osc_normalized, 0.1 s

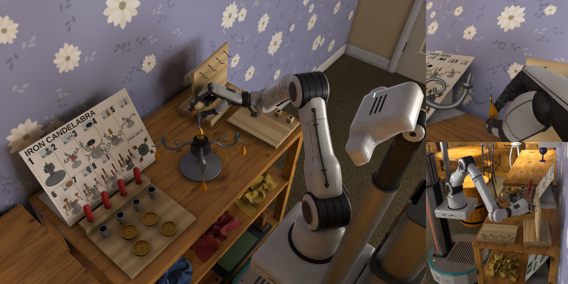R 709 -140 100, 49 65 -58, 67 14 73, 5, tips 23 49 176, 22 85 178, 10 64 89, -15 60 80, -31 59 72. Base. Camera -103 727 1154, 44 -53 -72, -76 -65 1

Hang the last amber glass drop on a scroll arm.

[-0.007, 0.004, -0.009, 0.000, 0.000, 0.000, 1.00, 0.000, 0.000, 0.000, 0.000, 0.000, 0.000, 0.000, 0.000, 0.000, 0.000, 0.000, 0.000, 0.000, 0.000, 0.000, 0.000, 0.000, 0.000]
